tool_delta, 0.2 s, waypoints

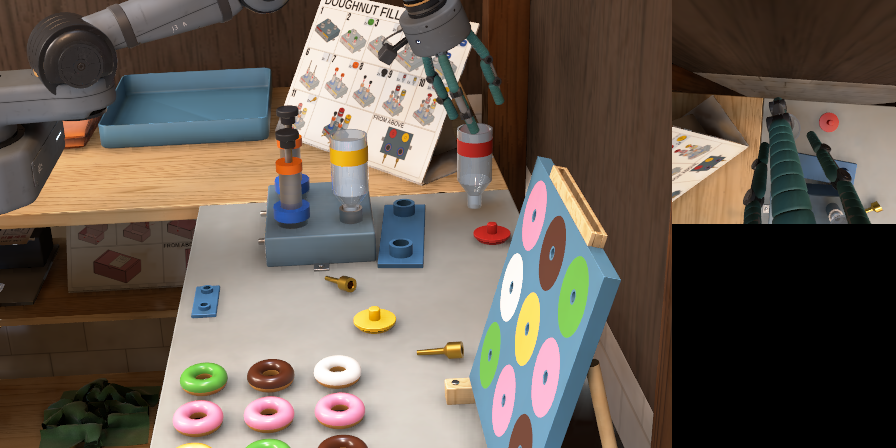R 200 594 1751, 38 92 12, 71 -21 -67, 78. Camera 764, -2 41 91, 100 4 0

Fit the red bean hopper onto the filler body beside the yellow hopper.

R493495521500500500500
